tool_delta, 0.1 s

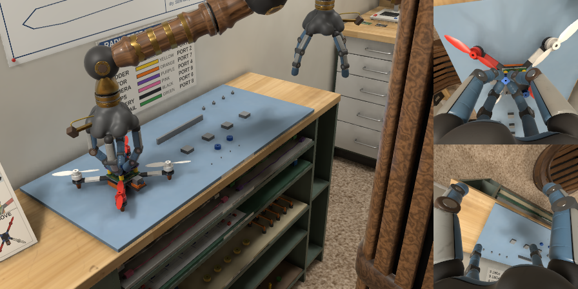R 324 537 1479, 0 100 0, -83 0 -55, 195, tips 0 -110 179, 109 0 179, 0 109 179, -109 0 179. L -280 643 1046, 0 100 0, -100 0 -1, 16, tips 0 18 178, 17 0 179, 0 -18 178, -17 0 179. Base. Camera 1598, -2 49 87, 100 3 0

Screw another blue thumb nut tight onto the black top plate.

R500500500500500500500 L501500500500500544485t500492496i488500494m500512494r512500493 B500500500
